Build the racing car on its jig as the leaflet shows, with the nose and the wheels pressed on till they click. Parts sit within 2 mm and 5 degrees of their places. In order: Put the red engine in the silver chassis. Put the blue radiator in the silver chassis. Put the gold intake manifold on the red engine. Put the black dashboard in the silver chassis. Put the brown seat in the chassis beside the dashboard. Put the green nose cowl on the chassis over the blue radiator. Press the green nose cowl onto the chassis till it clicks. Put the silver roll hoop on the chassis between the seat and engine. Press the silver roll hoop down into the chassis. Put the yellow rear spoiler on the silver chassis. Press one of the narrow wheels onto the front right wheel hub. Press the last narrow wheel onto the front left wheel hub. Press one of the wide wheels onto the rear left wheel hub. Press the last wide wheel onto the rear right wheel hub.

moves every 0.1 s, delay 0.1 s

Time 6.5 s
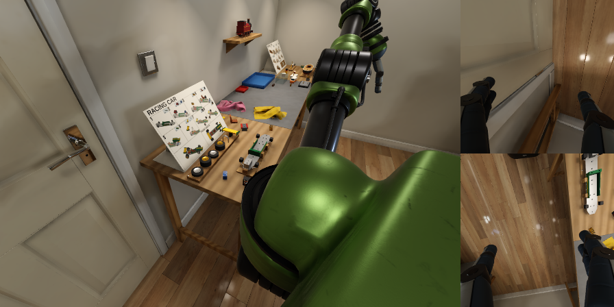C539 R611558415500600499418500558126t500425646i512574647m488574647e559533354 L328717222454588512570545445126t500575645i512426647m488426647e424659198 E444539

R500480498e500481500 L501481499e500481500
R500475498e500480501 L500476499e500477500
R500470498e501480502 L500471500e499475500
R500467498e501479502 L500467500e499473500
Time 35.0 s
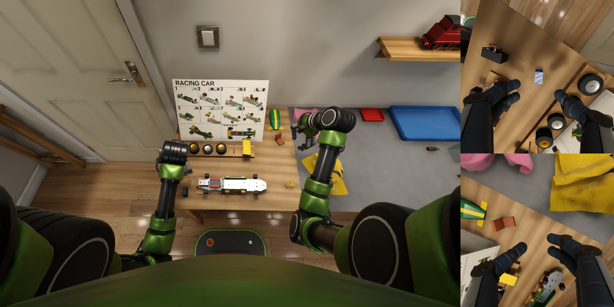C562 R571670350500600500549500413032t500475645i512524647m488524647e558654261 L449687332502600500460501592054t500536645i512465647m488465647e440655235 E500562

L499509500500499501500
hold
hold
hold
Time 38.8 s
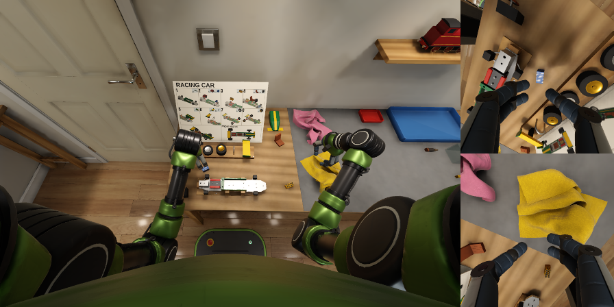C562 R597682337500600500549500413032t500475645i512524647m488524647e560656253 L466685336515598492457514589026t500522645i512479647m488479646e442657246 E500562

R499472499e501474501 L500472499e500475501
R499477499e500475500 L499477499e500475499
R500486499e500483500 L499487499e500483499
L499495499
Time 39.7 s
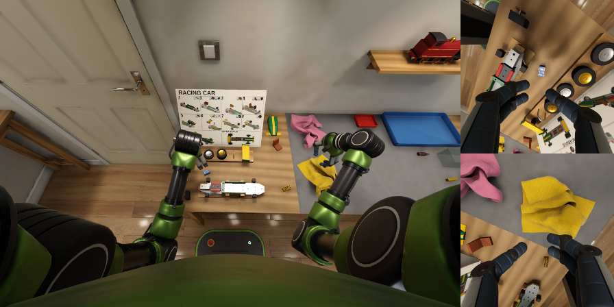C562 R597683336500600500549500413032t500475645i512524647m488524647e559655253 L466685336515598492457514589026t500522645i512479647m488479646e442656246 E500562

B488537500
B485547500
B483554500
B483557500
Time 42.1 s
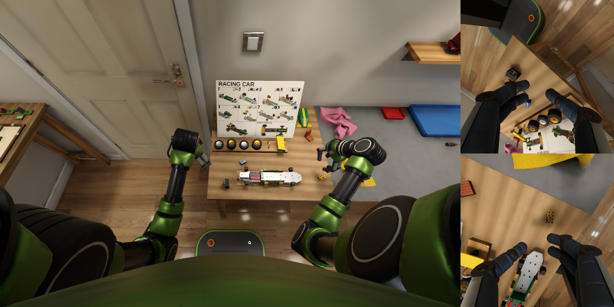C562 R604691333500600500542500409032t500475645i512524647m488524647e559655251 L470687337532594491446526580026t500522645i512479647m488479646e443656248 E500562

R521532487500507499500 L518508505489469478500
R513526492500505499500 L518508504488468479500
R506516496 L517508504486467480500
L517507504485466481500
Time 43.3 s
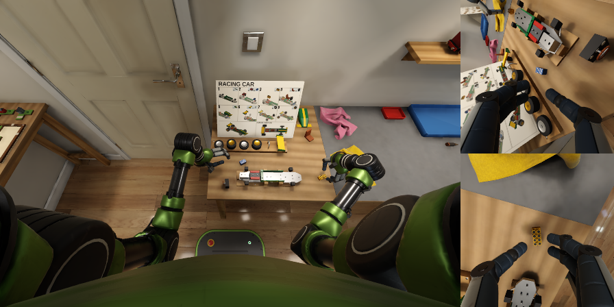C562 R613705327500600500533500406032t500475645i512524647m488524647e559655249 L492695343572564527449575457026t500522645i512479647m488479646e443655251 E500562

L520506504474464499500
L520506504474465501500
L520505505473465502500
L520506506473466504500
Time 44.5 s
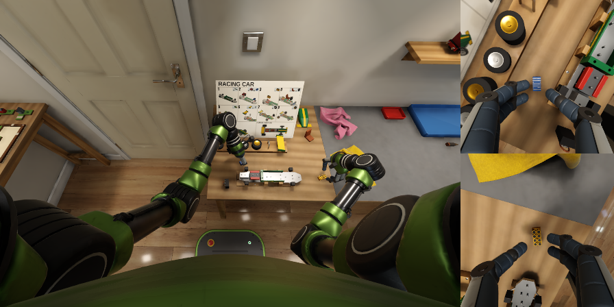C562 R613706327500600500533500406032t500475645i512524647m488524647e558655249 L513703349523597505538496408026t500522645i512479647m488479646e459645283 E500562

L501508500494497503500
L500504500497499502500
hold
hold
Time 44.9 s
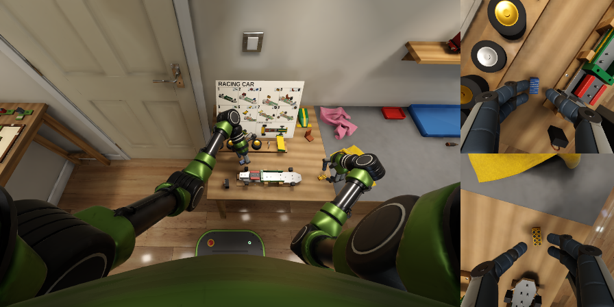C562 R613705327500600500533500406032t500475645i512524647m488524647e558655249 L515706349518598496544488411026t500522645i512479647m488479646e462641289 E500562

hold
hold
R499499499
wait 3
R499494499 L497508499500499500500
R498490499 L495516499
R498495499 L495521499
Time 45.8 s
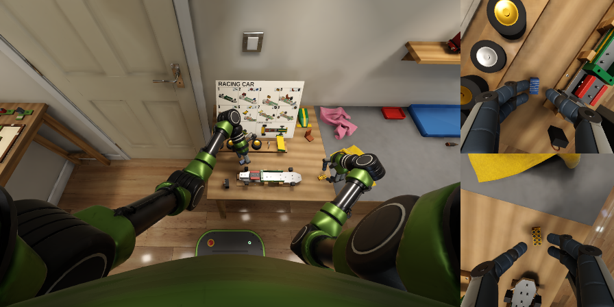C562 R613705327500600500533500406032t500475645i512524647m488524647e558655249 L515707349518598495544488411026t500522645i512479647m488479646e462641289 E500562

R498503499 L497520499
R499506499 L499518499
L500515499
L499509499
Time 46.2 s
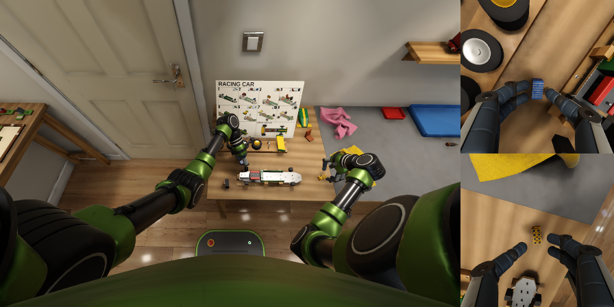C562 R613705327500600500533500406032t500475645i512524647m488524647e558655248 L514714349518598495545488411026t500522645i512479647m488479646e462640291 E500562

hold
R499499499 L499501498
Lm500499501
hold
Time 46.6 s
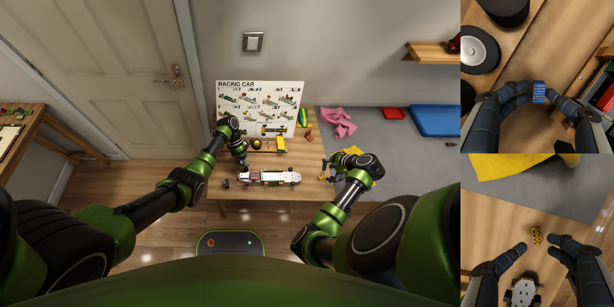C562 R613705327500600500533500406032t500475645i512524647m488524647e558655249 L514716350518598496545488411025t500522645i512479647m488480646e463640292 E500562

Lt500497501i500504500m500502501
Lt500496501i500505500m500503501
Lt500495500i500505500m500504501
Lt500494500i500505500m500504501
Lt500494500i500505500m500505500
Lt500499500i500501500m500505500
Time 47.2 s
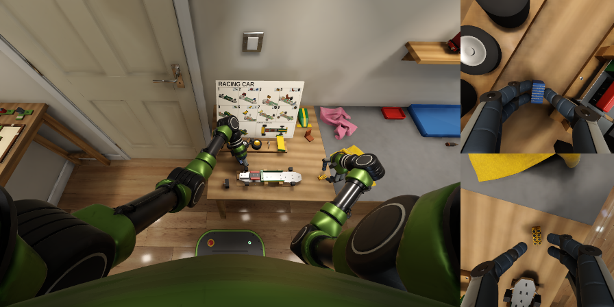C562 R613705327500600500533500406032t500475645i512524647m488524647e558655249 L514716350517598496545488411017t500517646i512484647m488483647e463640291 E500562

L499501498t500495498i500504499m500503499
Lt500490495i500508496m500506497
L499499498t500486493i500511495m500509496
L499489498t500487494
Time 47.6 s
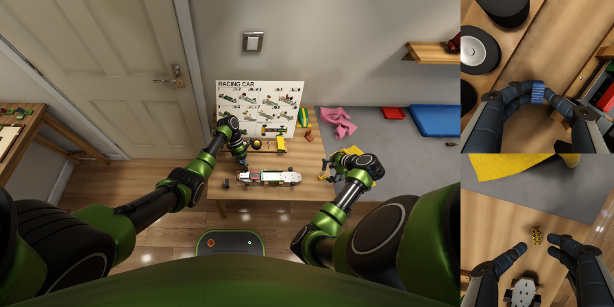C562 R613705327500600500533500406032t500475645i512524647m488524647e558655249 L514716350517598496545488411014t500516646i512485647m488484646e463640291 E500562

L501475498500499499500t500488495m500510497
L509461496500493499500i500511496
L520455491500486500500
L536462484500479500500
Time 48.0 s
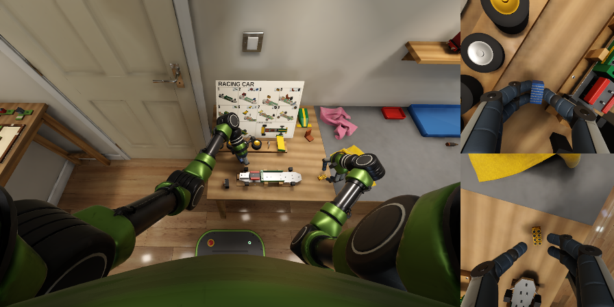C562 R613705327500600500533500406032t500475645i512524647m488524647e558655248 L515709349518598496547488413013t500514645i512485647m488484646e462642289 E500562

L550474478500474500500
L560485475500470500500
L563492474500468499500
L564497474500467499500
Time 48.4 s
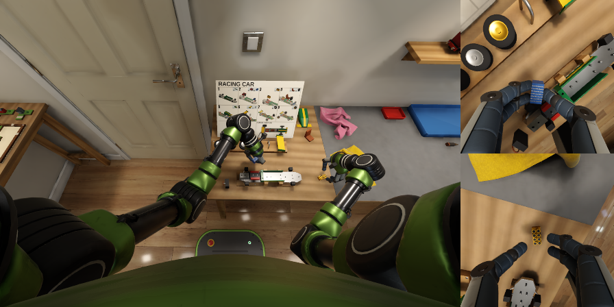C562 R613705327500600500533500406032t500475645i512524647m488524647e558655249 L531699343517598502571489430013t500514645i512485647m488484646e464645280 E500562

L564499474500466499500
L563501474500467499500
L562503475501469499500
L556507477501473499500
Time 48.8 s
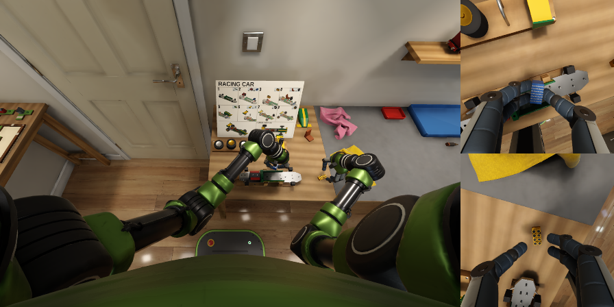C562 R613705327500600500533500406032t500475645i512524647m488524647e558655249 L554698334515599508593489465013t500514645i512485647m488484646e469647273 E500562

L547512481501478499500
L532517487501484499500
L517520493501490499500
L506515496
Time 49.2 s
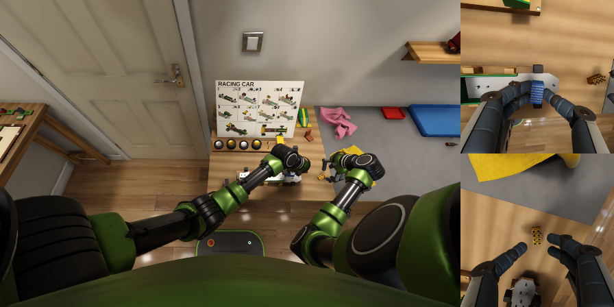C562 R612705327500600500533500406032t500475645i512524647m488524647e558655249 L572702327512598512599489493013t500514645i512485647m488484646e477644270 E500562

L501507498
hold
L499500499
Lt500489496i500512496m500511496
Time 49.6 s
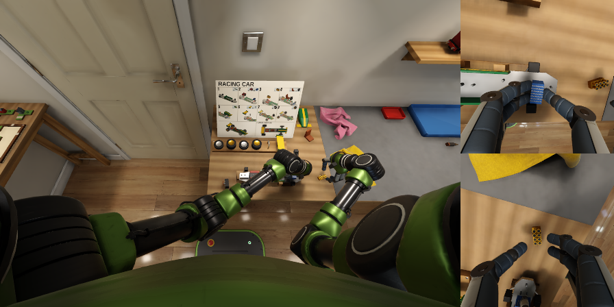C562 R612705327500600500533500406032t500475645i512524647m488524647e558655249 L574706326512598513599488497013t500514645i512485647m488484646e478644270 E500562

L499500499500499500500
L500500500500498503500
L501500500499497505500
L502500501499497507500
L501501500499496507500
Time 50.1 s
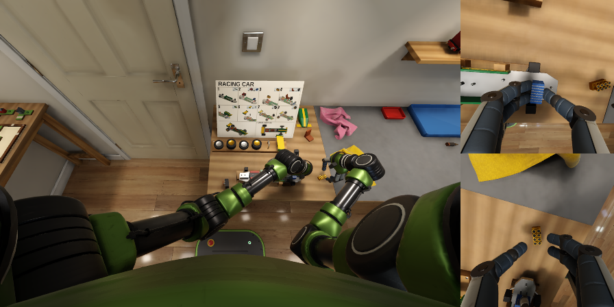C562 R612705327500600500533500406032t500475645i512524647m488524647e558655249 L574706326509599513600491499013t500515645i512485647m488484646e480643270 E500562

L501500500500497505500
hold
hold
L499500499
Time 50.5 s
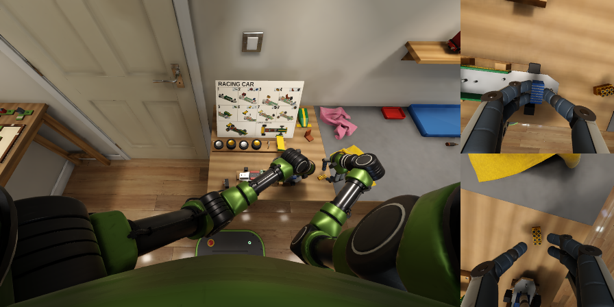C562 R612705327500600500533500406032t500475645i512524647m488524647e558655249 L574707326502599513600498502013t500515645i512485647m488484646e483641271 E500562

L499500499
hold
hold
L498499499
hold
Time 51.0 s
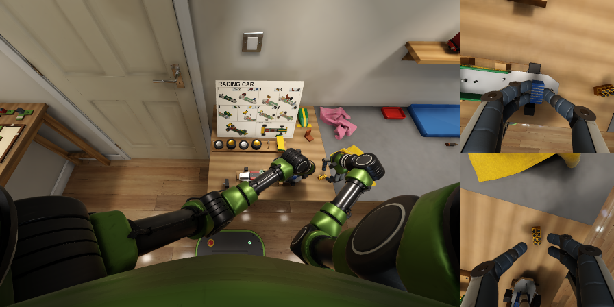C562 R612705327500600500533500406032t500475645i512524647m488524647e558655249 L574707326502599513600498502013t500515645i512485647m488484646e483641272 E500562

L497499498
hold
L498499498
hold
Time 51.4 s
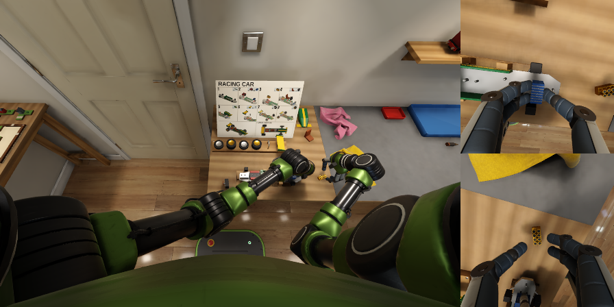C562 R612705327500600500533500406032t500475645i512524647m488524647e558655249 L574707326502599513600498502013t500515645i512485647m488484646e483641271 E500562

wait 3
Lt500490497i500512495
hold
hold
L499500499501500499500
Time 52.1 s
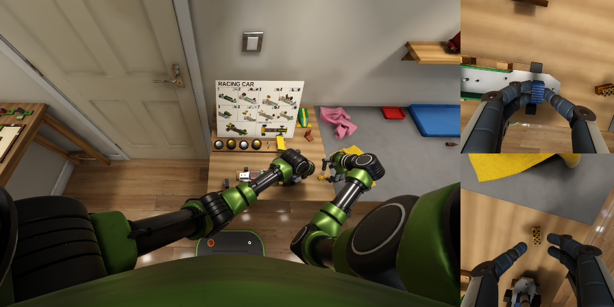C562 R612705327500600500533500406032t500475645i512524647m488524647e558655249 L574707326502599513600498502013t500516645i512486646m488485646e483641271 E500562

hold
hold
L499500499
L499502499
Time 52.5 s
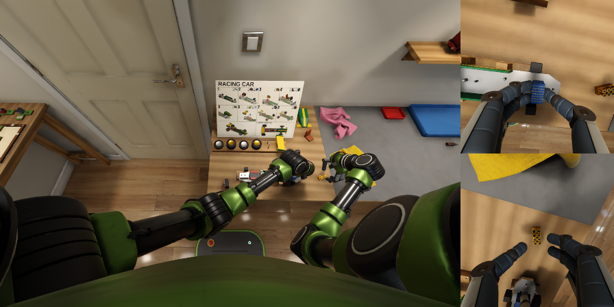C562 R612705327500600500533500406032t500475645i512524647m488524647e558655249 L574707326503599514600497502013t500516645i512486646m488485646e482642271 E500562

L499503500
L499504500
L499504499
L499503499
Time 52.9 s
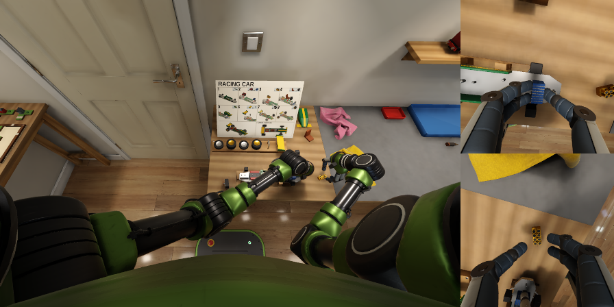C562 R612705327500600500533500406032t500475645i512524647m488524647e558655249 L573709326503599514600497502013t500516645i512486646m488485646e483642271 E500562

hold
L499500499
hold
hold
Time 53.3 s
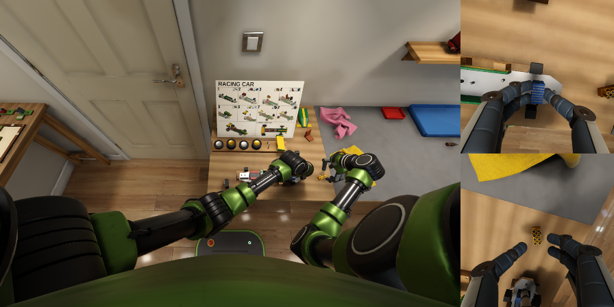C562 R612705327500600500533500406032t500475645i512524647m488524647e558655249 L574709326503599514600497502013t500516645i512486646m488485646e483642271 E500562

hold
R499506499 Lt500491497i500508497m500507497
R498513499 L499499499t500497499i500503499m500503499
R498520499 L499498499t500501500i500499500m500499500
R498522500 L499496499501500500500t500502500i500498500m500498500
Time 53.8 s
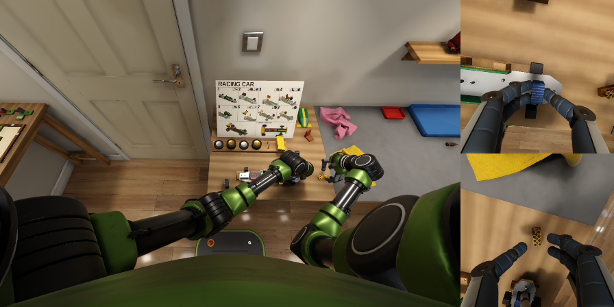C562 R612707327500600500533500406032t500475645i512524647m488524647e558655249 L574709326503599514600497502014t500516645i512485646m488485646e483642271 E500562

R499520500 L499489499504503501500t500503500i500497500m500497500
R499515499 L499481498508507503500t500504500i500496500m500496500
R499508499 L498474498514513505500t500506500i500494500m500494500
L497471497520518507500m500496500
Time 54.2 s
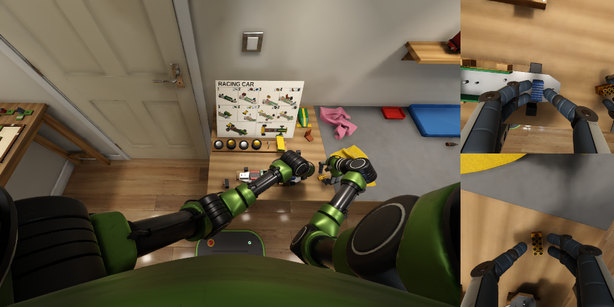C562 R612715327500600500533500406032t500475645i512524647m488524647e558655249 L573706326502598518600498499020t500519646i512482647m488482646e482642270 E500562

L493470496524522509500
L488472496526524511500i500498500m500499500
L482477496526526512500
L476483497526526513500
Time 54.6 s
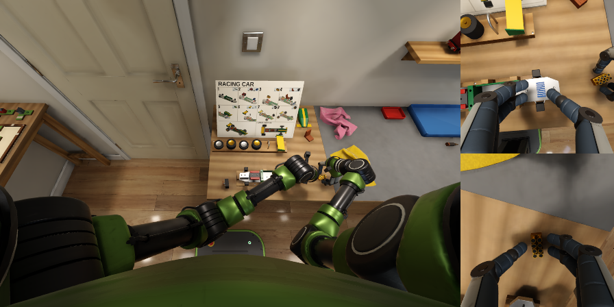C562 R612716328500600500533500406032t500475645i512524647m488524647e558655249 L571696326501590544596511475029t500524646i512478647m488478646e478646264 E500562

L472490497526527513500
L471494497526527514500
L470497497526527515500
L470497497526528515500
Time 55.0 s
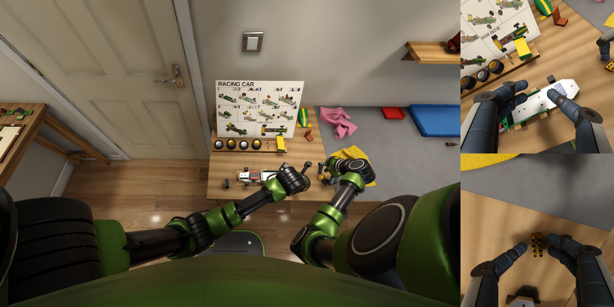C562 R612716328500600500533500406032t500475645i512524647m488524647e558655249 L563691326507572569580538453030t500524646i512477647m488477646e467651257 E500562

L470498497525528516500
L470499498525529517500
L470500498524529518500
L469500498524529519500
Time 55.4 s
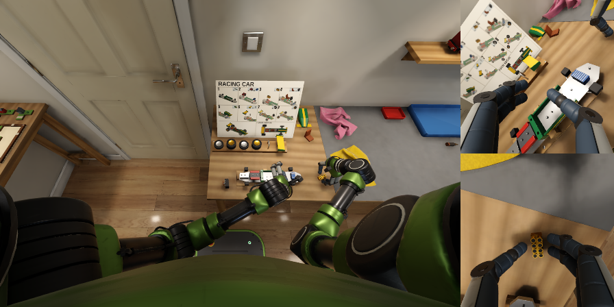C562 R612716328500600500533500406032t500475645i512524647m488524647e558655249 L553690326523550584551567446030t500524646i512477647m488477646e453655250 E500562

L470499499523529520500
L469499499523530521500
L470500499522531522500
L469500499521531523500
